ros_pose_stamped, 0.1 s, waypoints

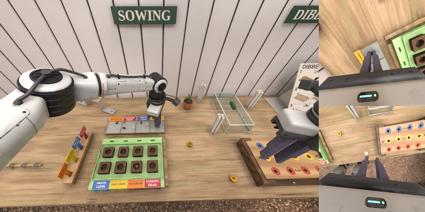R 299 -330 195, 0 0 -100, -28 -96 0, 27. L 534 8 30, 0 0 -100, -96 29 0, 8. Base. Head 0 46. Camera 151 0 560, 69 0 -72, 0 -100 0
right_pose: {position: {x: 0.2994, y: -0.3301, z: 0.1949}, orientation: {x: 0.990, y: -0.139, z: 0.000, w: 0.001}}
right_gripper: {position: 0.0272}
left_pose: {position: {x: 0.5339, y: 0.0078, z: 0.0295}, orientation: {x: 0.596, y: -0.803, z: 0.002, w: 0.000}}
left_gripper: {position: 0.0079}
base: {forward: 0.0000, left: 0.0000, turn_left: 0.000}
head: {pan: -0.001, tilt: 0.802}

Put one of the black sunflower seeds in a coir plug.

right_pose: {position: {x: 0.2997, y: -0.3298, z: 0.1950}, orientation: {x: 0.990, y: -0.139, z: 0.001, w: 0.001}}
left_pose: {position: {x: 0.5322, y: 0.0088, z: 0.0442}, orientation: {x: 0.593, y: -0.806, z: 0.003, w: 0.000}}
left_gripper: {position: 0.0074}
head: {pan: -0.003, tilt: 0.796}
